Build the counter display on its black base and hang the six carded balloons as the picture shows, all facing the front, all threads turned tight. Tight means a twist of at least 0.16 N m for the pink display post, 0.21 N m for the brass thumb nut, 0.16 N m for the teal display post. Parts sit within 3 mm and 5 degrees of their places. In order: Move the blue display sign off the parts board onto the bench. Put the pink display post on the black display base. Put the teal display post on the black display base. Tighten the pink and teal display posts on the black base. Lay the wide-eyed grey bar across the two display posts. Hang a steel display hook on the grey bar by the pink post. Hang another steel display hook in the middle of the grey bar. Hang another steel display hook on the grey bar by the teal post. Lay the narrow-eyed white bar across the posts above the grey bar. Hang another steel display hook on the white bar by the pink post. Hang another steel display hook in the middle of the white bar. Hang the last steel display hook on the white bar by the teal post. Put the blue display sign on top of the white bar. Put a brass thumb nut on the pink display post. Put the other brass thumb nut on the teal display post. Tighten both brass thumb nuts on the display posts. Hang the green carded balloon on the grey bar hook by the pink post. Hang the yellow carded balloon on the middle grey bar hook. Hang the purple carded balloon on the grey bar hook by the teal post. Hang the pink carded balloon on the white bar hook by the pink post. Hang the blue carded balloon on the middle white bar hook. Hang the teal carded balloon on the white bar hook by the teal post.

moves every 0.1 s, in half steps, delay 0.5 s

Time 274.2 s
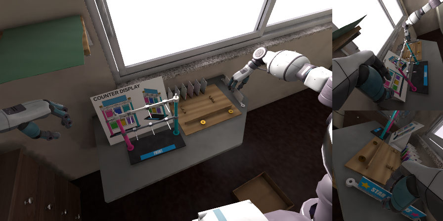C550 R606702460495600500404495473023t521536653i530579655m506579655e668624369 L405613326510598517447520418025t521465653i530420655m506420655e409598194

Rt500505500i500493500m500495500
Rt500505500i500493500m500494500
Rt500505500i500494499m500494500
Rt500505500m500495500
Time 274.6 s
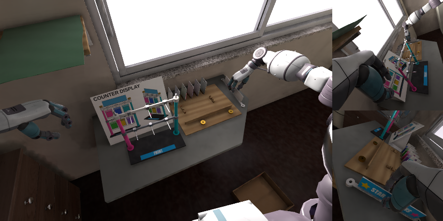C550 R606702460495600500404495473014t521540653i530574655m506575655e668624369 L405613326510598517447520418025t521465653i530420655m506420655e409598194

R500492500t501508497i500493497m500498498
R500476500t502516493i499488495m501497497
R498460501t503523490i499483493m501494496
R500454500i499485494
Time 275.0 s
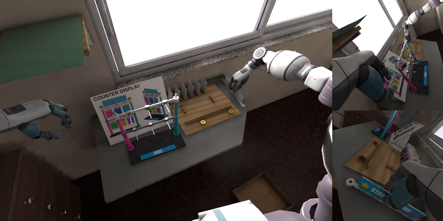C550 R606702460495600500404495473002t521545654i530567656m506569655e668624369 L405613326510598517447520418025t521465653i530420655m506420655e409598194

R502456499e510474500
R500456500
R498462501
R500480500
